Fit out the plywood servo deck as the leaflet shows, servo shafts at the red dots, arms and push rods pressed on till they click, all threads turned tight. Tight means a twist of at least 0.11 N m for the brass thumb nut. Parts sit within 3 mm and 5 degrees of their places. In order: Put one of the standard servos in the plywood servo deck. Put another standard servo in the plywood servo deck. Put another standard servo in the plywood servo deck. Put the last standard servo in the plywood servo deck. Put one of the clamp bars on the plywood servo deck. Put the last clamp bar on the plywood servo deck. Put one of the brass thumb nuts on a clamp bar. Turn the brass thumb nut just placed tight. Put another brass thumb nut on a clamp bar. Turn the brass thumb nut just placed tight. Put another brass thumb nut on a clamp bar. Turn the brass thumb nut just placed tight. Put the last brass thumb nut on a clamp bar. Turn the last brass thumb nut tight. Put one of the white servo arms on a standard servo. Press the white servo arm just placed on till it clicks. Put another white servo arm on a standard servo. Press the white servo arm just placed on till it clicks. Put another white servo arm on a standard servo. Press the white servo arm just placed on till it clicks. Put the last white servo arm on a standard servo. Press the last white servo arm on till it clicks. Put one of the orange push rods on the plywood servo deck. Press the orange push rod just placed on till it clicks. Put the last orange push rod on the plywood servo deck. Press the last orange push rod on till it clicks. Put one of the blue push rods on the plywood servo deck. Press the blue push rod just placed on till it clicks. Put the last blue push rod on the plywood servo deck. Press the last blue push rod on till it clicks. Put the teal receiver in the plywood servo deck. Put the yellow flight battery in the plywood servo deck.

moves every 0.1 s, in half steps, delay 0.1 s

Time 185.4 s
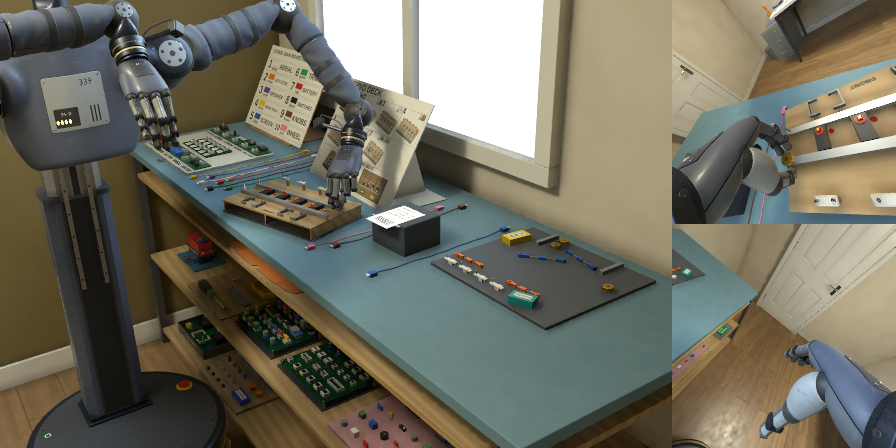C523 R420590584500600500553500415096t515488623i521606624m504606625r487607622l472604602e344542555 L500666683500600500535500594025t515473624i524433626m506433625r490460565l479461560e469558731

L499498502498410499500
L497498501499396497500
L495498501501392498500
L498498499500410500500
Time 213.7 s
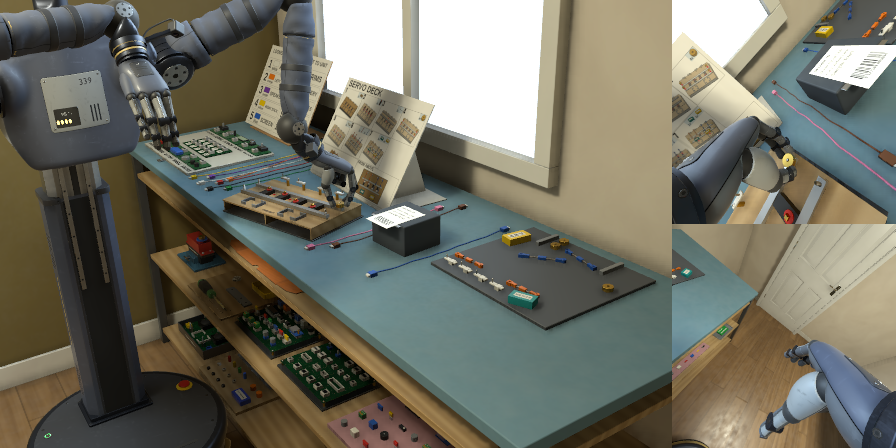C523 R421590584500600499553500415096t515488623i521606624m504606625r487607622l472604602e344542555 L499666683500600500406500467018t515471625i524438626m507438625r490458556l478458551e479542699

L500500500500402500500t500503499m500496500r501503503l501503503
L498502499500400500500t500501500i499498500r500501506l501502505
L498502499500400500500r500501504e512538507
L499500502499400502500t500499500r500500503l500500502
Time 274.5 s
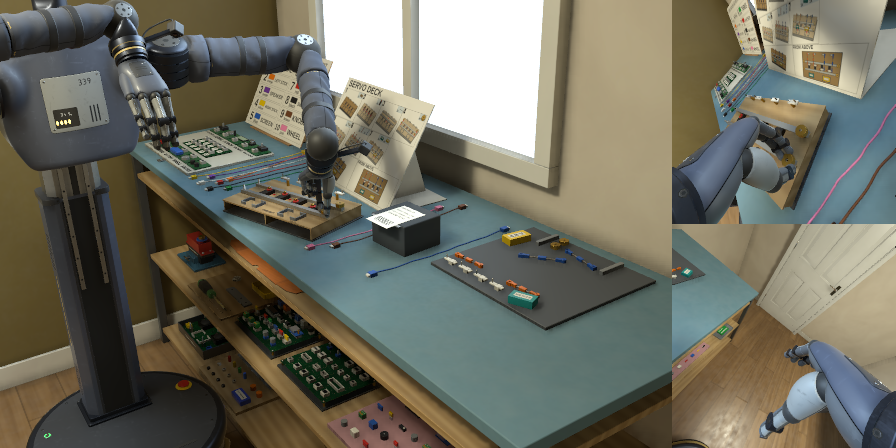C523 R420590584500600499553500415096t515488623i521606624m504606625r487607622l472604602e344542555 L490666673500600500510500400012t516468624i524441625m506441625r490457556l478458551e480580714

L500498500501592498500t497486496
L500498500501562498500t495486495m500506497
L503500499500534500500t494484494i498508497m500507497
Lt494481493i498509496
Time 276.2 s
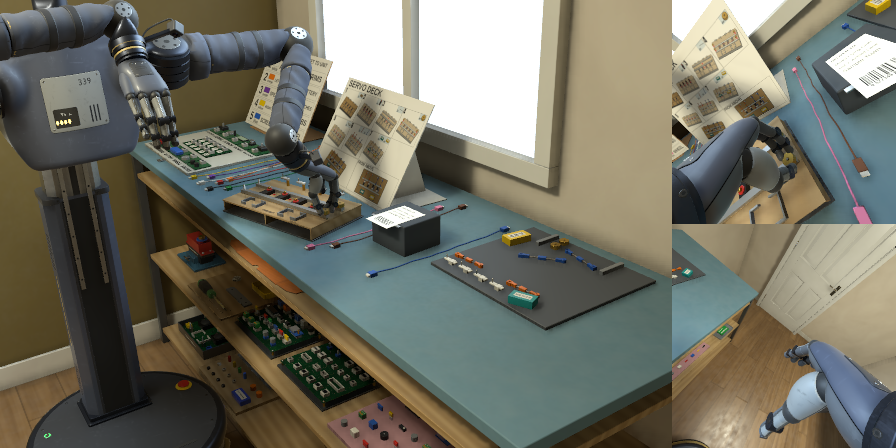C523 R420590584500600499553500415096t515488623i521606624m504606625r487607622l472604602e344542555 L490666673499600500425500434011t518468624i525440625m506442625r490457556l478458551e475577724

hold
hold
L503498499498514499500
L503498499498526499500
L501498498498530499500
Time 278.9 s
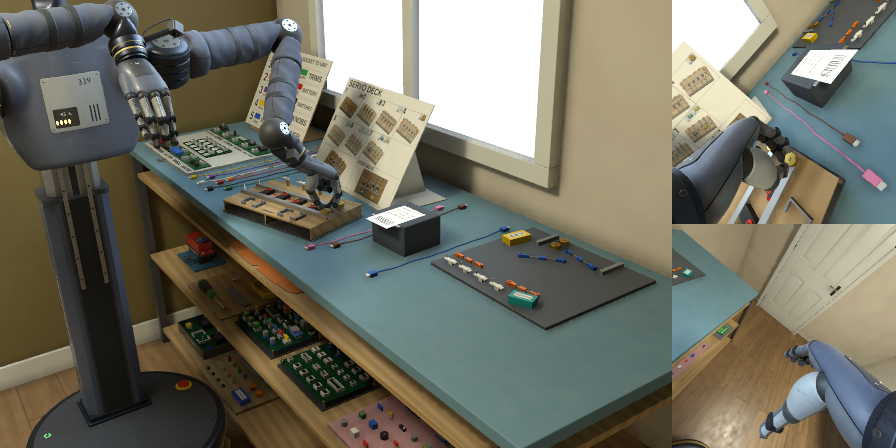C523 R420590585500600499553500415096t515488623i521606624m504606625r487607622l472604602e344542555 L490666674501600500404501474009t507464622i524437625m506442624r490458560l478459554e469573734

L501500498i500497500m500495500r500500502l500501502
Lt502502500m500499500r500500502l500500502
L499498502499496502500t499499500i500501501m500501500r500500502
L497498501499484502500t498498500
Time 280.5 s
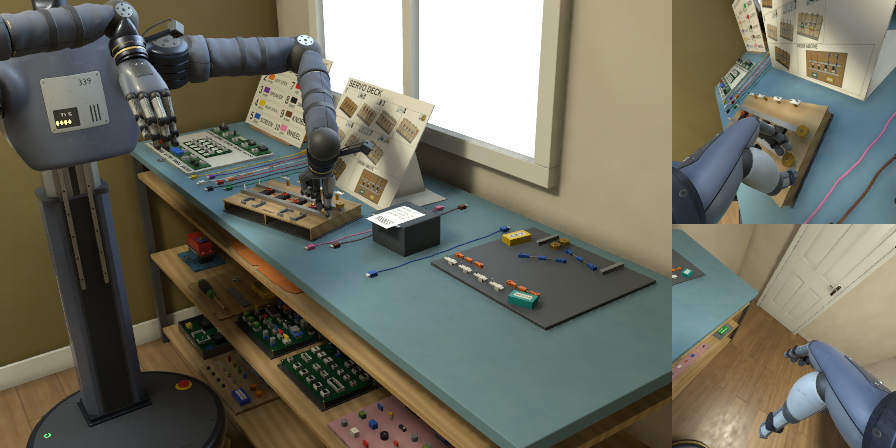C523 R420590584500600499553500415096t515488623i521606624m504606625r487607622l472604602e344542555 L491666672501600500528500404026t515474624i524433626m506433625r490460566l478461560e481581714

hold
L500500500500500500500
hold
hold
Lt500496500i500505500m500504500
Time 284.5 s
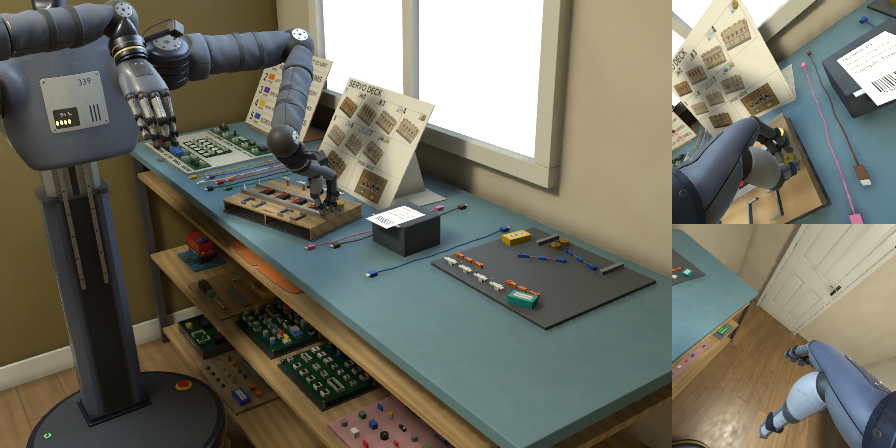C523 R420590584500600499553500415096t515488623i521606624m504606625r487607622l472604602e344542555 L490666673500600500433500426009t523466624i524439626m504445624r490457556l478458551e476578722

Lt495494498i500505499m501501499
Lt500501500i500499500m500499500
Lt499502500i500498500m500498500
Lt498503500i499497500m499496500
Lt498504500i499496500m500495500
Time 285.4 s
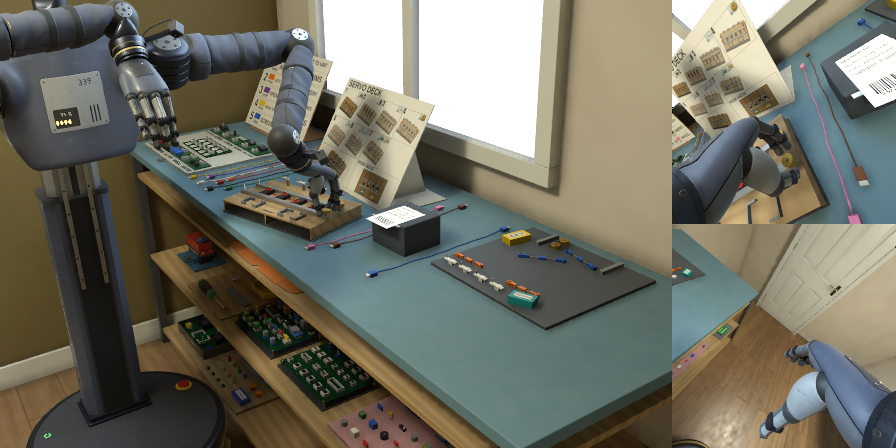C523 R420590584500600499553500415096t515488623i521606624m504606625r487607622l472604602e344542555 L491666672500600500433500426030t519476624i523430625m505430624r490459559l478459554e476578723

Li500501500r500500502l501502504
Lr500500502
Lr500500502l501501504
Lr500500502l501500502
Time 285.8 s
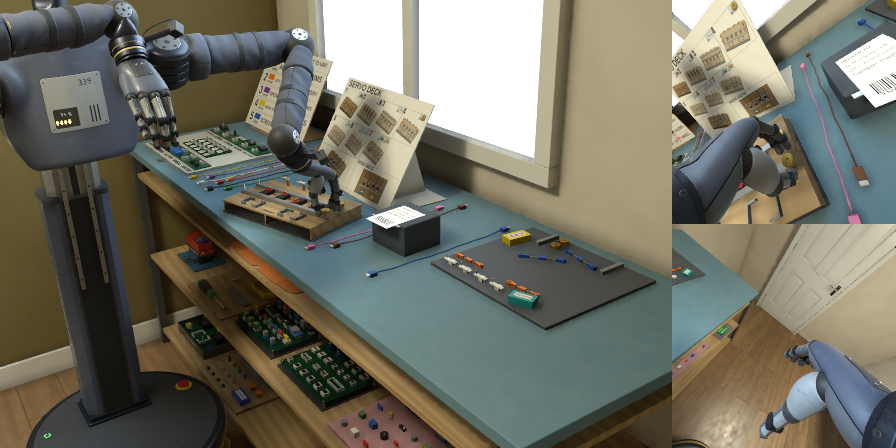C523 R420590584500600499553500415096t515488623i521606624m504606625r487607622l472604602e344542555 L490666672500600500433500426030t516476624i524431625m506430625r490460562l478461557e476578723

Lr500500502
Lt499501500i500499500m500499500r500500502
L500494500r500500502
L500488500
L497476501500498500500
L495464501500494500500
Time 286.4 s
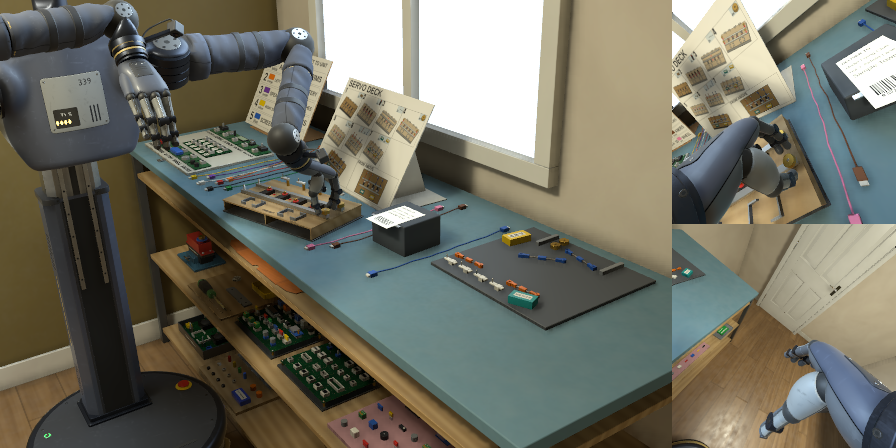C523 R420590584500600499553500415096t515488623i521606624m504606625r487607622l472604602e344542555 L491665673500600500433500426031t515476624i523430625m506430625r490460566l479461559e476578723

L486460503500484500500
L477466503500474500500
L467478504500460500500
L459492506500448500500
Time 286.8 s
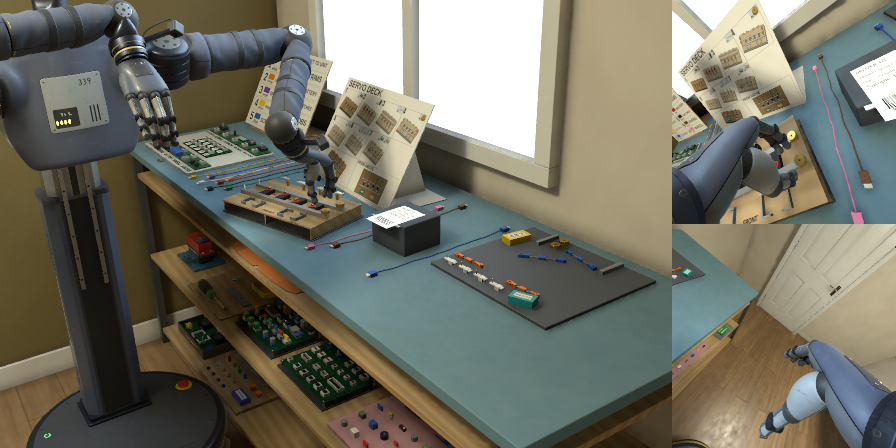C523 R420590584500600499553500415096t515488623i521606624m504606625r487607622l472604602e344542555 L488657673500600499441500419031t515476624i523430625m506430625r490460566l479461559e475576725

L451500508500440500500
L450504509502438501500
L455506508502444501500
L462506505499452502500
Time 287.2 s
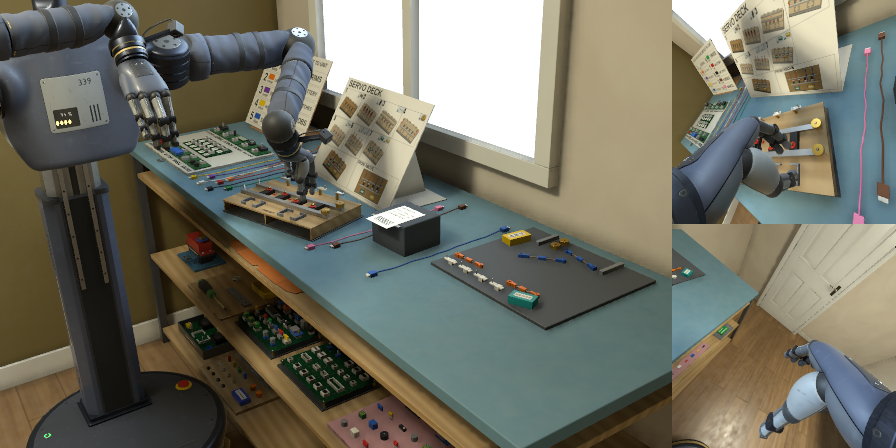C523 R420590584500600499553500415096t515488623i521606624m504606625r487607622l472604602e344542555 L478656675501600500480500402031t515476624i523430625m506430625r490460566l479461559e477578721

L472504504499464502500
L482502503502476501500
L490500501
hold
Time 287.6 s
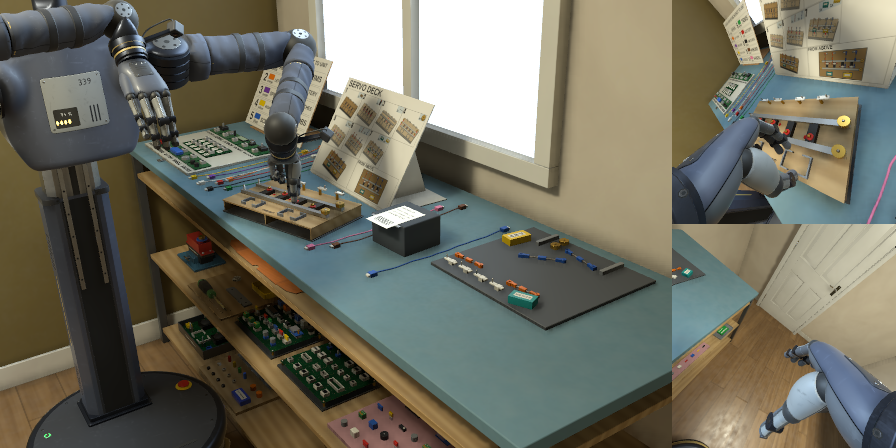C523 R420590584500600499553500415096t515488623i521606624m504606625r487607622l472604602e344542555 L472657676501600500507500400031t515476624i523430625m506430625r490460566l479461559e478578720

L500500500499500502500
hold
hold
hold
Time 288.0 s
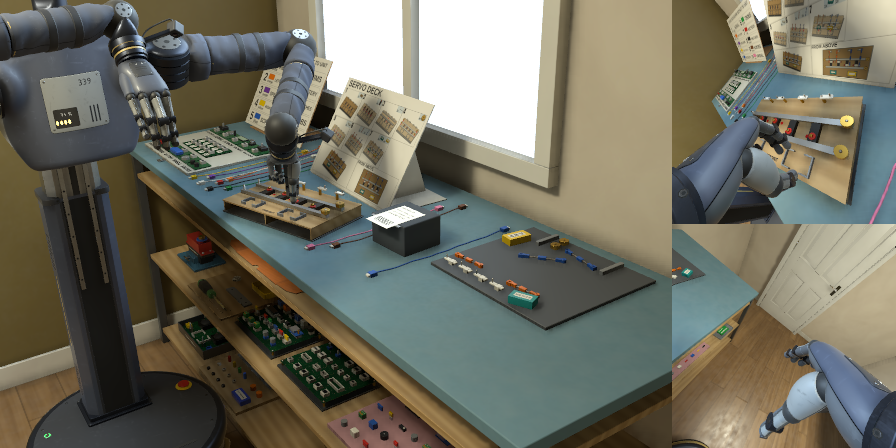C523 R420590584500600499553500415096t515488623i521606624m504606625r487607622l472604602e344542555 L471657676500600500509500400031t515476624i523430625m506430625r490460566l479461559e478578720

B504500500
B512500500
B521500500
B530500500
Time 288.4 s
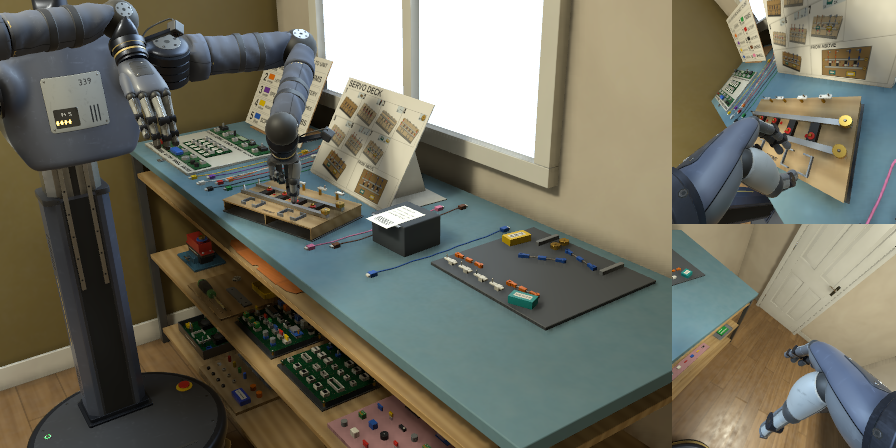C523 R421589583500600499553499415096t515488623i521606624m504606625r487607622l472604602e345542553 L472657674500600500509500400031t515476624i523430625m506429625r490460566l479461559e479578719

B538500499
B545500499
B552500499
B558500500
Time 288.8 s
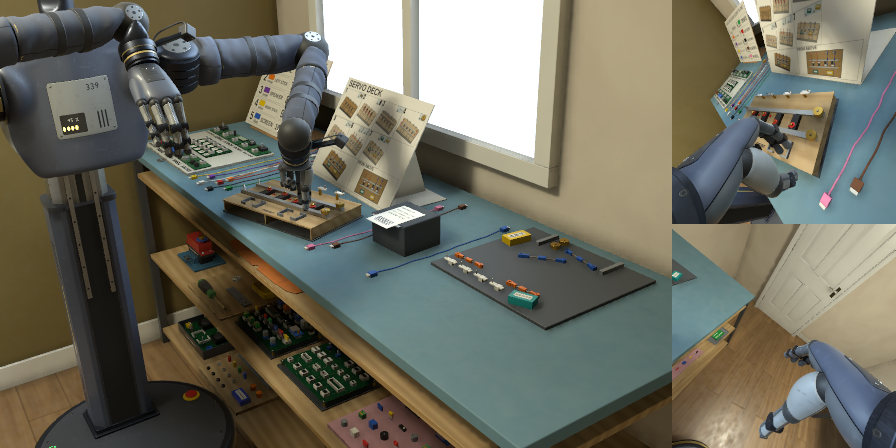C523 R429590569500600499553500415096t515488623i521606624m504606625r487607622l472604602e353542540 L481657661500600500509500400031t515476624i523430625m506429625r490460566l479461559e487578705

B563500500
B567500500
B570500500
B571500500
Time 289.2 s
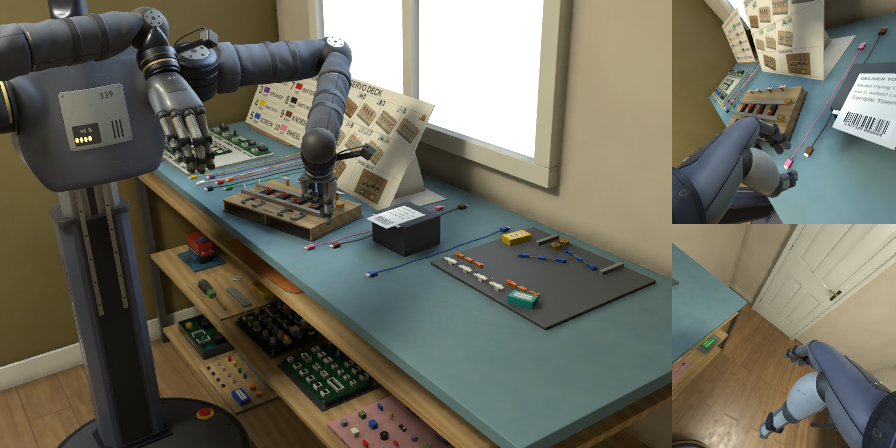C523 R443590547500600499553500415096t515488623i521606624m504606625r487607622l472604602e367542517 L495657638500600500509500400031t515476624i523430625m506430625r490460566l479461559e501578683

B571500500
B570500500
B568500500
B565500500
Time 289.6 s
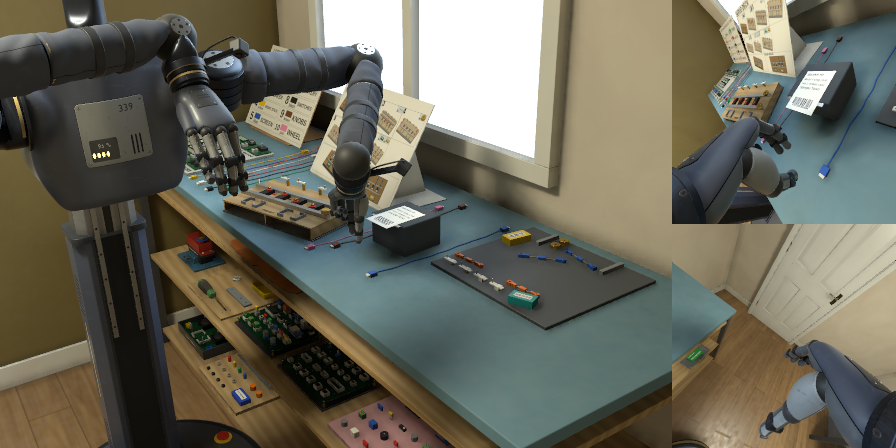C523 R460590521500600499553500415096t515488623i521606624m504606625r487607622l472604602e383542492 L511657612500600500509500400031t515476624i523430625m506430625r490460566l479461559e517578657

B561500499
B556500499
B550500500
B543500500
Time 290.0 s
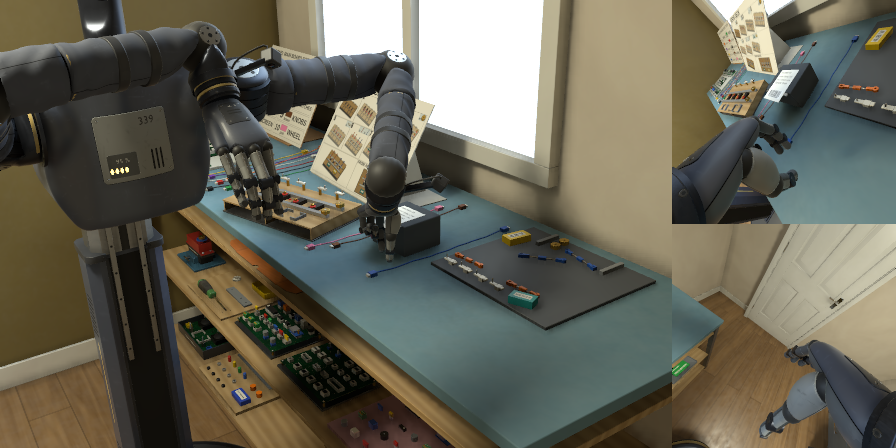C523 R474590498500600500553500415096t515488623i521606624m504606625r487607622l472604602e397542469 L525657589500600500508500400031t515476624i523430625m506430625r490460566l479461559e531578634

B535500500
B527500500
B519500500
B510500500
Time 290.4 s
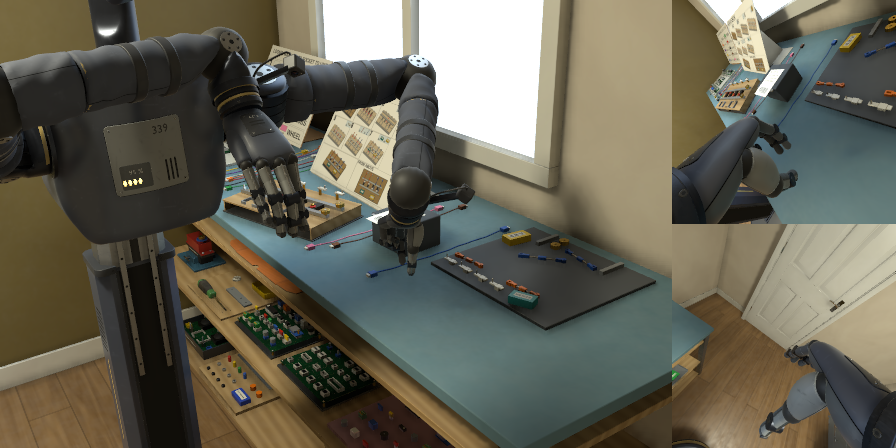C523 R482590484499600500553500415096t515488623i521606624m504606625r487607622l472604602e405542456 L533657576500600500508500400031t515476624i523430625m506430625r490460566l479461559e539578621

hold
hold
hold
hold
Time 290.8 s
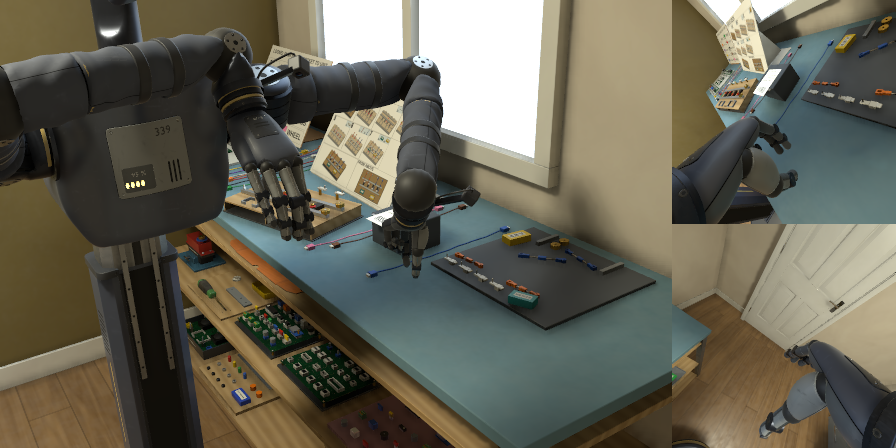C523 R483590483500600499553500415096t515488623i521606624m504606625r487607622l472604602e406542454 L534657574500600500508500400031t515476624i523430625m506429625r490460566l479461559e541578619

hold
L508500502500494500500i500501500
L516500508500484500500t500495499i500503499m500502499r500500499
L527500514500470500500t500501500i501500500m501500500r500500501
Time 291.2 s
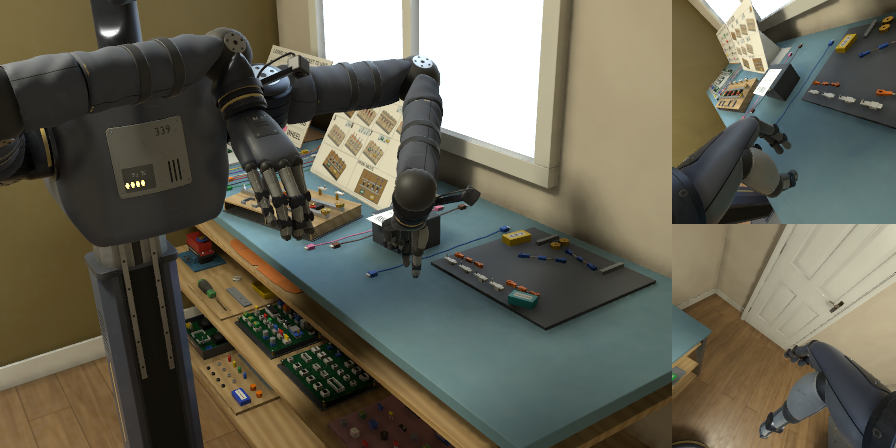C523 R483590482500600499553500415096t515488623i521606624m504606625r487607622l472604602e406542454 L535657574500600500510500400031t515476624i523430625m506430625r490460566l479461559e540578619

L537500520500456500500t500497500i500502500m500502500r500500499
L545500525500442500500t501494499i500503499m500503499r500500497l500500498
L549500532500430500500t501490498i499505499m500505499r500500497
L549500535500426500500t500503501i500498501m500499501r500500501l500500501
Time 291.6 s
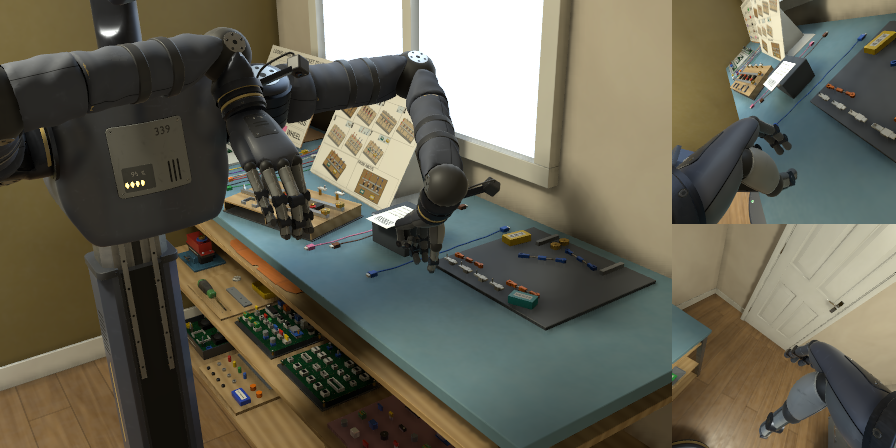C523 R483590483500600499553500415096t515488623i521606624m504606625r487607622l472604602e406542454 L542657578500600500540500408026t515473624i524433625m506431625r490460565l479461559e539576622

L550500537500426500500i500496501
L549500535499426497500m500497501
L549500535499426497500i500499500
L549500535500428500500
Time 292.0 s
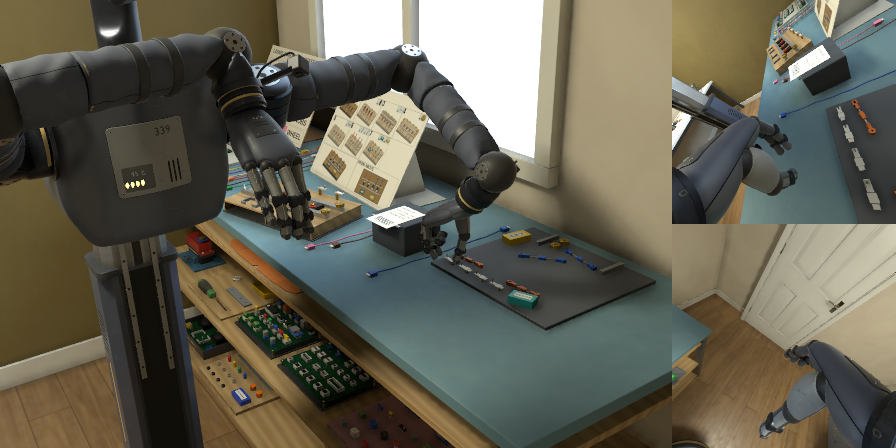C523 R483590483500600499553500415096t515488623i521606624m504606625r487607622l472604602e406542454 L553657586500600500583500444029t515475624i523431625m506431626r490460566l479461560e536574627

L551500536500428500500
L549500535500426500500
L549500535500426500500
L549500535500426500500e494502510
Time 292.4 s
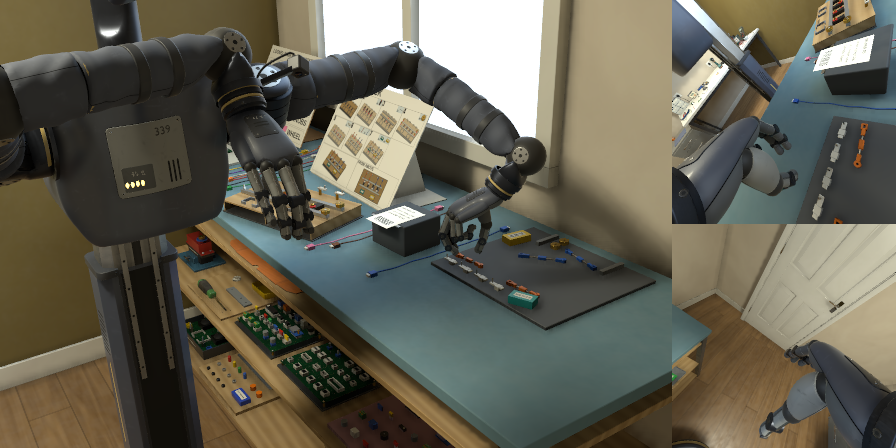C523 R483590483500600499553500415096t515488623i521606624m504606625r487607622l472604602e406542454 L564658593499600500600501495030t515476625i523431625m506431625r490460566l479461560e535573629

L548500536501426498500e494504510
L549500535499426497500
L548500536498426499500
L548500536500428500500
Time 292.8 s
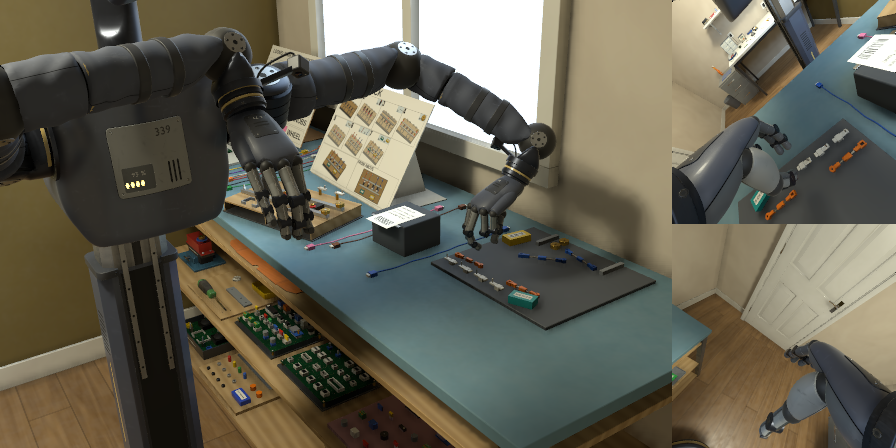C523 R483590483500600499553500415096t515488623i521606624m504606625r487607622l472604602e406543454 L575658601500600500587500549030t515476625i523431625m506431625r490460566l479461560e534573630

L549500535501428498500
L549500532501426498500
L549500535500426500500
L548500536500426500500
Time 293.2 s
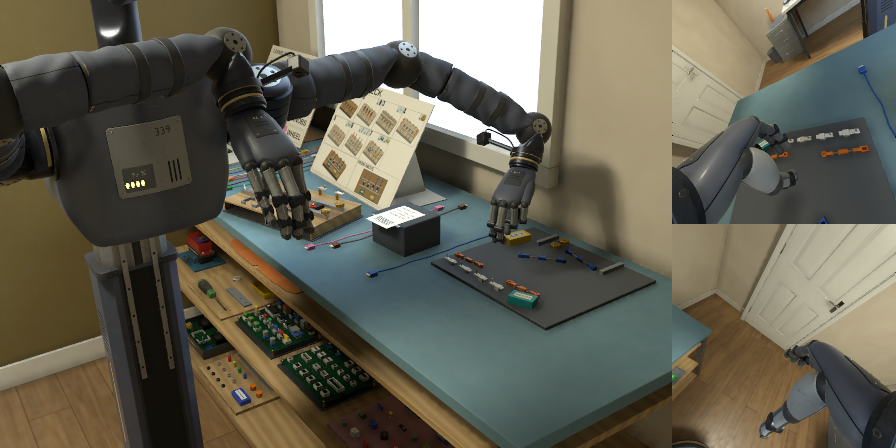C523 R483590483500600499553500415096t515488623i521606624m504606625r487607622l472604602e406543454 L586658608499600500548500588030t515476625i523431625m506431625r490460566l479461560e533573631

L549500535501426498500e487498518
L548500534501426498500
L548500534499426497500
L548500536501426498500
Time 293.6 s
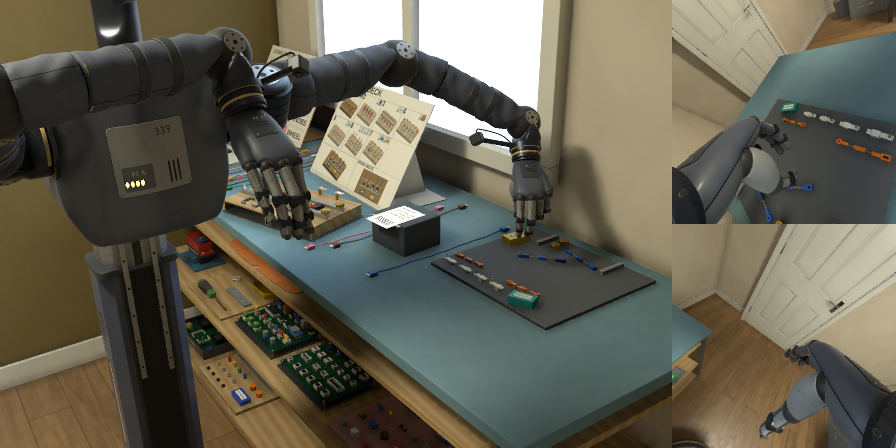C523 R483590483500600499553500415096t515488623i521606624m504606625r487607622l472604602e406542454 L596658616499600500495500600030t515476625i523431625m506431625r490460566l479461560e531572633

L549500535501426498500
L549500532501428498500
L549500532501428498500
L548502534501426498500
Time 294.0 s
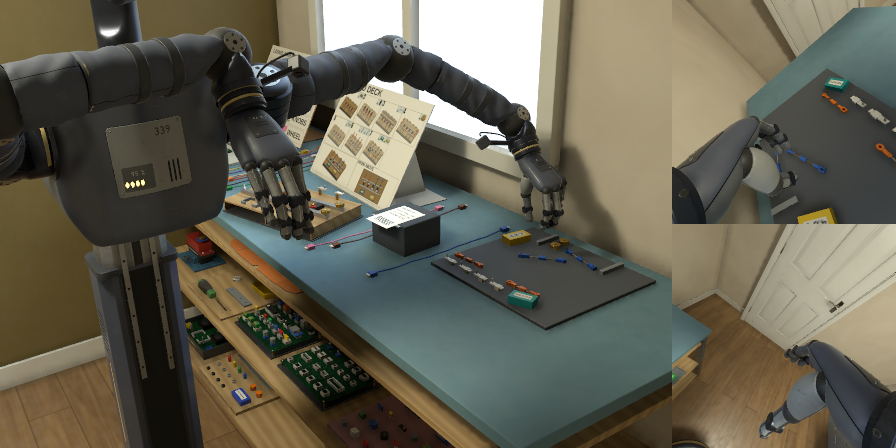C523 R483590483500600499553500415096t515488623i521606624m504606625r487607622l472604602e406542454 L607658623500600500443500582030t515476625i523431625m506431625r490460566l479461560e529570635

L548502534500426500500
L547502531500428500500
L546504528501430498500
L539516524501442498500
